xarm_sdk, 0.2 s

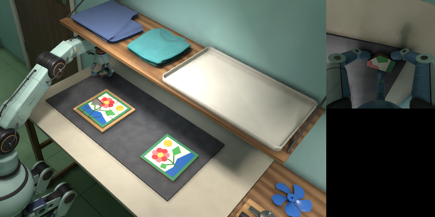R 655 120 12, 0 0 -100, 95 -31 0, 51, tips 0 -34 135, 29 17 135, -29 17 135. Base. Camera -292 -1061 1178, 58 44 -69, 66 -75 7
arm.set_servo_cartesian([654.7, 120.5, 11.8, 179.7, 0.1, 72.2])
arm.set_gripper_position(307)
arm.move_thumb(0.0, -33.6, 134.6)
arm.move_index(29.1, 16.9, 134.8)
arm.move_middle(-29.1, 16.9, 134.9)
base.move(0.0, 0.0, 0.0)

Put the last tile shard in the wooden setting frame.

arm.set_servo_cartesian([654.7, 120.4, 11.9, 179.7, 0.1, 72.2])
arm.set_gripper_position(252)
arm.move_thumb(0.0, -28.6, 132.6)
arm.move_index(25.1, 14.9, 132.8)
arm.move_middle(-25.1, 14.9, 132.9)
base.move(-0.1, 0.0, 0.0)
